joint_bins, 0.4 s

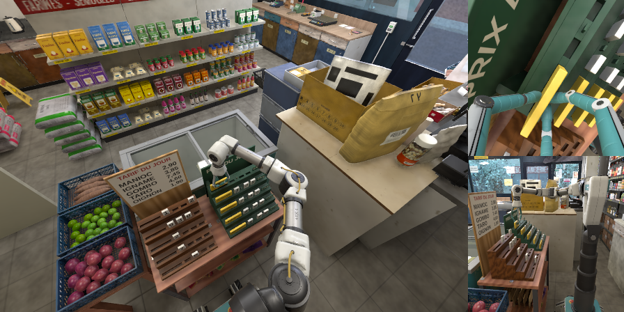R joints 77 50 -71 82 -102 94 29, 603 -279 246, 7 0 -100, -100 0 -7, 9, tips 0 -13 200, 8 6 200, -8 6 200. Torso joints 464. Base. Camera 46 -50 1186, 56 -33 -76, -51 -86 0

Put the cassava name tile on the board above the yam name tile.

125 129 128 129 128 124 129 0 128 128 128 128 128 128 128 128 128 128 128 128 128
